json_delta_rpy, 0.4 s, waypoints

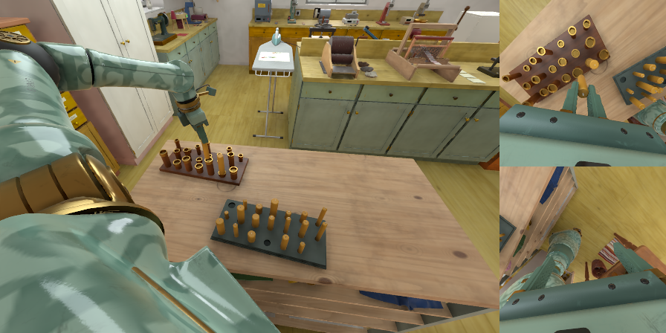R 329 -336 368, 0 1 -100, 0 -100 -1, 110. L 372 570 209, 15 -4 -99, -23 -97 1, 17. Base. Camera 95 58 614, 50 51 -70, 71 -70 0

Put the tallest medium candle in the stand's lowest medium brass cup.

{"right": {"position": {"x": 0.8, "y": 0.5, "z": 0.2}, "rotation": {"roll": -0.5, "pitch": 0.1, "yaw": 0.0}}, "left": {"position": {"x": 6.0, "y": 77.5, "z": -20.3}, "rotation": {"roll": -0.2, "pitch": 0.3, "yaw": -0.9}, "grip": 0.00}, "base": {"forward": 0.0, "left": 0.1, "turn_left": 0.0}}
